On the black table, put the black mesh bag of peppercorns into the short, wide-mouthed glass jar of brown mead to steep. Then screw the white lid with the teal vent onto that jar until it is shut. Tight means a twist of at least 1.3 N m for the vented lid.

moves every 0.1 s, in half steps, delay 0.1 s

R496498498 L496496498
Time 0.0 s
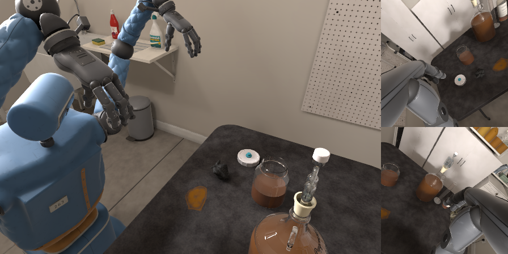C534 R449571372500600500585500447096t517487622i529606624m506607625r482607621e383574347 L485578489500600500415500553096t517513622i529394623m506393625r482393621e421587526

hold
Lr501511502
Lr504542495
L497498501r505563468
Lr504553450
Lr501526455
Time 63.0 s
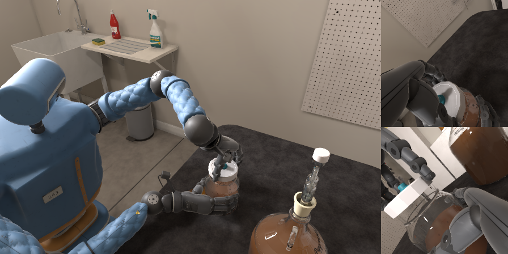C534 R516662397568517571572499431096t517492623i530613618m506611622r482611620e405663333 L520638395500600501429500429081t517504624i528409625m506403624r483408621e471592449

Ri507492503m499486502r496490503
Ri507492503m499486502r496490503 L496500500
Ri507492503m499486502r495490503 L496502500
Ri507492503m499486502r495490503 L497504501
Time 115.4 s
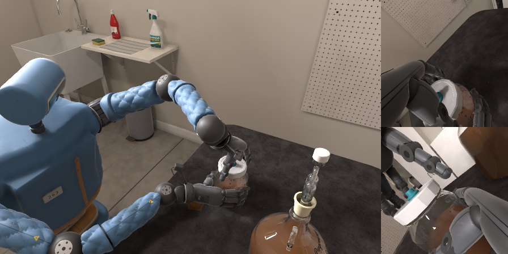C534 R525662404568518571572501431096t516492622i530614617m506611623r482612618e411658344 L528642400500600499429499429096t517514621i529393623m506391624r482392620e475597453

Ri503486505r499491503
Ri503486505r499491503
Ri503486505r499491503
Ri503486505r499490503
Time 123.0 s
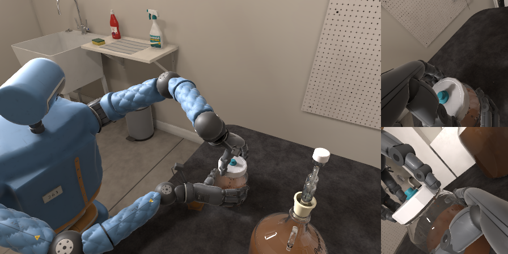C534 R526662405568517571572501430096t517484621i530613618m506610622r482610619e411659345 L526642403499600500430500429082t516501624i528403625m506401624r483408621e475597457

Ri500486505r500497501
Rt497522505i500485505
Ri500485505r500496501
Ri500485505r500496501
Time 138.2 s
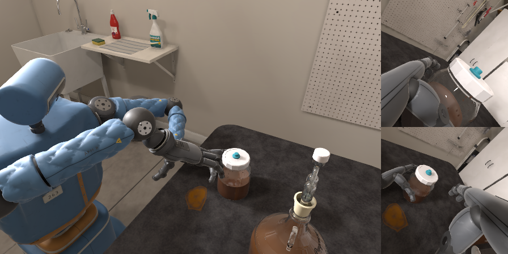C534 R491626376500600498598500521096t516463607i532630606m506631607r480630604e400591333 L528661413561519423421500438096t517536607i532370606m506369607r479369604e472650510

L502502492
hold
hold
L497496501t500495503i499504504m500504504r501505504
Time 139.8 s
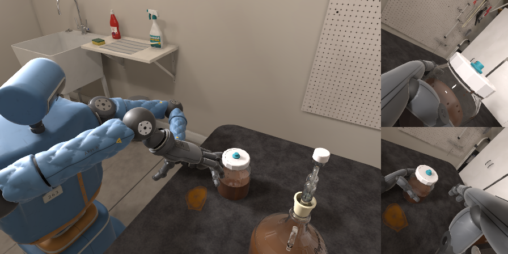C534 R491626376500600498598500521096t516463607i532630606m506631607r480630604e400591333 L529662412561519423421500438096t517524617i530382616m506387621r481387618e472652508

Lt499500500m500501500r500502501
Lt500482507i500507503m500504500
Lt500470510i499514505m500508501r500503501
Lt500466509i499517506m500510502r500505502
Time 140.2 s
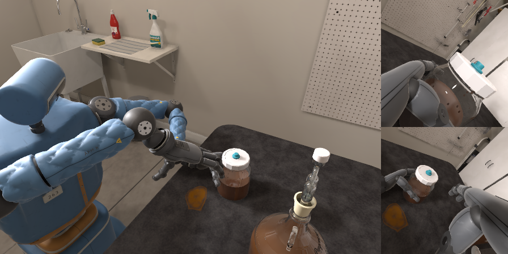C534 R491626376500600498598500521096t516463607i532630606m506631607r480630604e400591333 L529662412561519423421500438096t516524617i530383616m506389622r482389619e472652508

Lt500474505i500513504
Lt501474503i499516506m500513503r500506502
Li499516506
Li499516505r500507502
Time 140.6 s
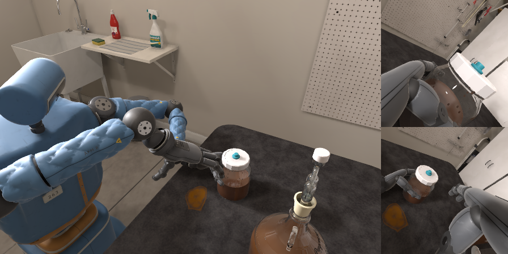C534 R491626376500600498598500521096t516463607i532630606m506631607r480630604e400591333 L529662412561519423421500438096t516510622i530389619m506391623r482391620e472652508

Li499516505
hold
hold
L492488494502500501500e502510492
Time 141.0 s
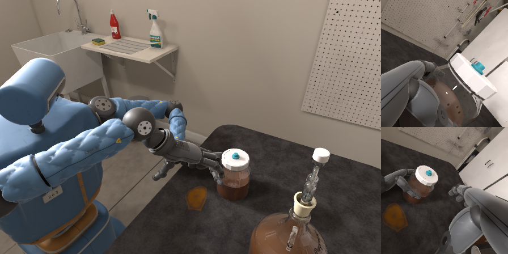C534 R491626376500600498598500521096t516463607i532630606m506631607r480630604e400591333 L529662412561519423421500438096t516510622i530389619m506392623r482392620e472652508

L485478486e503518486
L472470475500506500500e501526480
L459468466499510497500e499532479
L449472459499516497500e495538478
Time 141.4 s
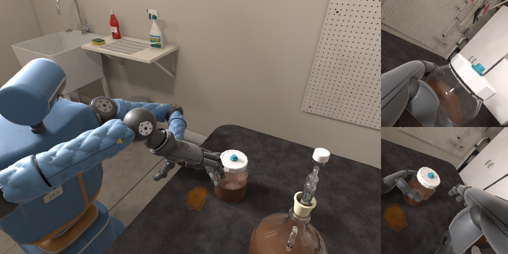C534 R491626376500600498598500521096t516463607i532630606m506631607r480630604e400591333 L525659408559520421420500440096t515510622i530388619m506390623r482390620e472656506

L443480449498524499500t504475502i499517505r500507502e492542480
L439488447500528500500e488546479
L437492446501528498500e493534479
L437492446498528499500e500518478
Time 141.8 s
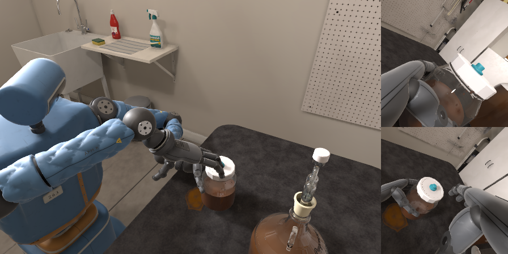C534 R491626376500600498598500521096t516463607i532630606m506631607r480630604e400591333 L513657397544520412411500455096t516509622i530388619m506390623r482390620e471665502

L438492445498526499500e504510478
L443494449500526500500t503477502i499518506r500508502e505508476
L447496454500524500500e504508478
L454504462500518500500e504510479
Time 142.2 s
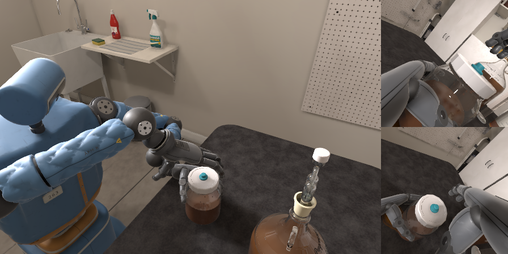C534 R491626376500600498598500521096t516463607i532630606m506631607r480630604e400591333 L500657385526520405404500474096t516509622i530387619m506390623r482390620e471668497

L461506467499514497500e501512480
L468510475
L476514481500504500500
L482514487
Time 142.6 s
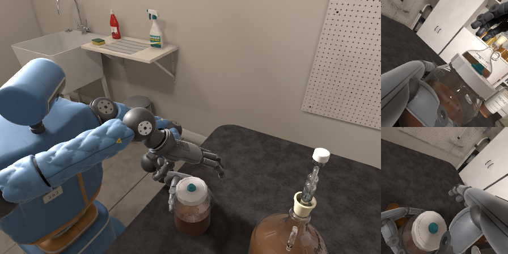C534 R491626376500600498598500521096t516463607i532630606m506631607r480630604e400591333 L492660378518519403402500482096t516509622i530387619m506390623r482390619e471671493

L488508492
L493504496
Li499520506r500508502
hold
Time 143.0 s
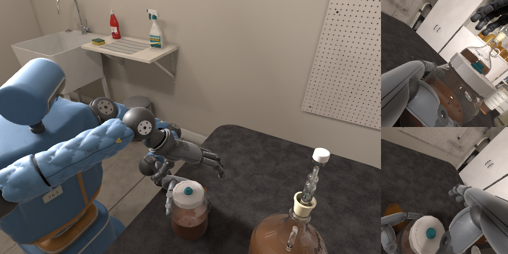C534 R491626376500600498598500521096t516463607i532630606m506631607r480630604e400591333 L490662377517519403402501483096t517509622i530386618m506390623r482390620e470673491

hold
R496512498500498500500t500502501i500497503m500498503r500498502 L498504499
R497528496502496501500t500506505i499492507m500492507r501492507e503514490 L500508500
R498540495503496499500t500511509i499488510m500488510r501489510
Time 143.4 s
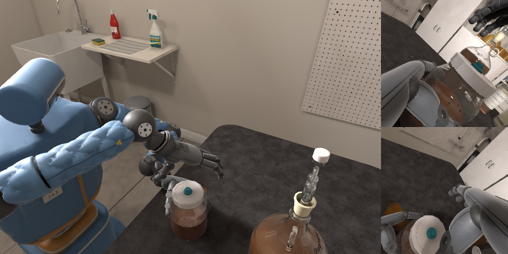C534 R491628376500600498598500522096t517464607i532629608m506630609r480629605e401592333 L490662377517518403401501483096t519509622i530387619m506390623r482391620e470674491

R499544493503496499500t500511508i499488509m500487509r501488509 Lt499477502i499519506r500507502
R498544495t500505504i499494504m500495504r501495504
R497536496i500496503m500496503r500495503
R496526498t500500501 L502506501t497477502i499519506r500507502
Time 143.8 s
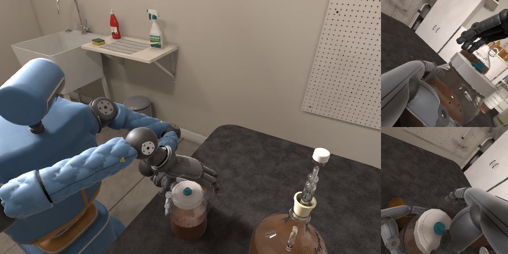C534 R491637375500600500597500524096t517474615i530617617m506618618r481618614e401596329 L490662376517518403401502483096t519510622i530387619m506390623r482391620e470674491

R497518501i500498501 Li499519506r500507502
R497510501500498500500t500502500 Lt496477502i499519506r500507502
Rt500502500 Li500519506r500507502
Rt500502500 Li500519506
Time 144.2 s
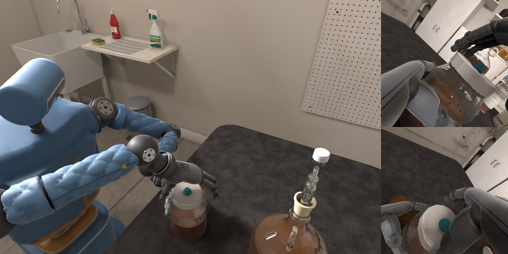C534 R491642375500600500597500525096t517476617i530615618m506616620r481615616e401598327 L489662376517518403401501483096t519510622i530387619m506390623r482391620e470674491

Rt500502501i500498501m500498501r500497502 Li500519506
Rt500512505i500492504m500494502r501493504 Lt496477502i500519506r500508502
Rt500505502i500496502m500495503r500496503 Li500519506
Rt500508504i499493504m500491504r501493503 Li500519506
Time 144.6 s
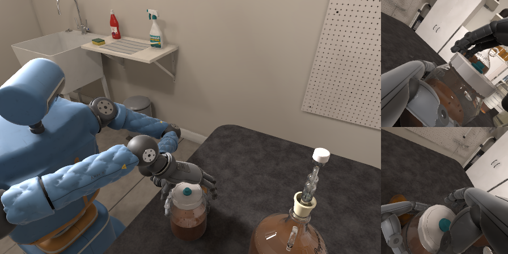C534 R491642375500600500597500525096t517482619i530610620m506612621r482611619e401598327 L489662376517518403401501483096t518510622i530387619m506390623r482391620e470674491

Rt500507503i499492504m500490503r501489502 Lt495477502i500519506
Rt500509504i499492504m500489502r501488501 Li500519505
Rt500510503i499491502m500489501r501489500 Li500519505
Rt500507501i499491500m500488500r501489500 Li500519505
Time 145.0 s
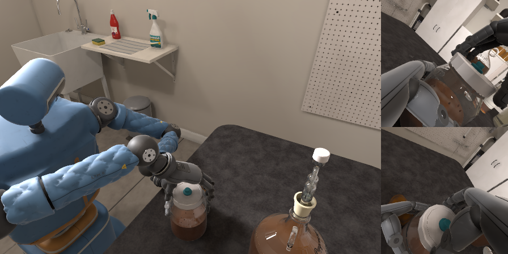C534 R491642375500600500597500525095t517490623i529603625m506601625r483599621e401598327 L490662376517518403401501483096t518510622i530388619m506390623r482391620e470674491

Rt500507500i499489500m500490500r501494500 Li500518505
Rt500507502i500499501m500499500r500499500 Li500518505
Rt500520503i500493502m500495500 Lt495478501i500518505
R496496500t501535502i499484503m500491500 Li500518505
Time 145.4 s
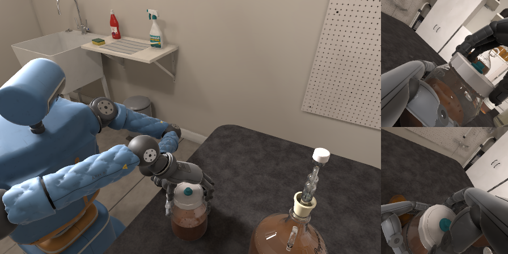C534 R491642375500600500597500525086t517495624i528598625m506597625r483593621e401598327 L490662376517518403401501483096t517510622i530388619m506390623r482391620e470674491

Rt501537500i499480502m500488500 Li500518505
Ri499480502m500486500 Li500518506r501509503
Rt502535500 Lt494479501i500519506
Ri499480502 Li500519506
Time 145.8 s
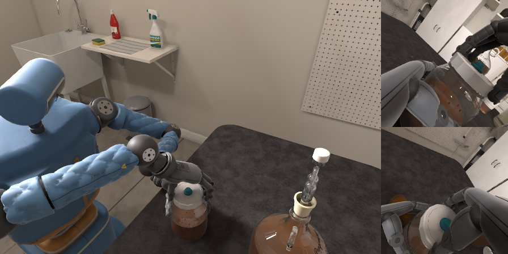C534 R491642375500600500597500525082t516499625i528597625m506598625r483594621e401598327 L490662376517519403401501483096t517509622i530387618m506390623r482390620e470674491

Li500520506r501511503
R501498498500502500500 Li500520506
R500502500500514500500 Li500520506
R500508500500526500500 Li500520506
